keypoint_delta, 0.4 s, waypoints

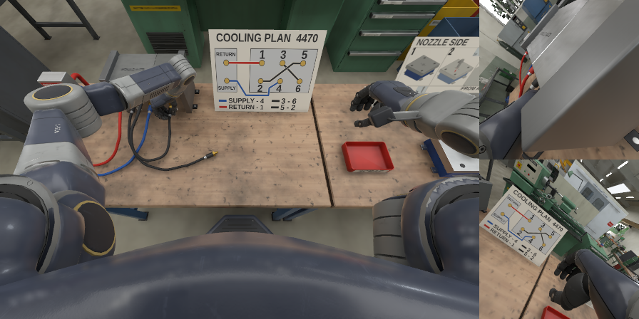R 298 369 287, 0 98 21, 0 -21 98, 26, tips 15 26 124, 21 67 125, 4 68 126, -12 68 122, -28 70 110. L -287 596 476, 0 100 -8, 99 -1 -12, 11, tips 16 -33 124, 21 -61 126, 4 -58 126, -13 -54 122, -27 -54 109. Base. Head 0 66. Camera 1521, 0 91 41, 100 0 0

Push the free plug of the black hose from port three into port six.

R501500499499500495500499504i500500500m500500500r500500500l500500500 L499501504488500502511500499t502478492i499514495m501508496r500501499l500499500 B500500501 E500500
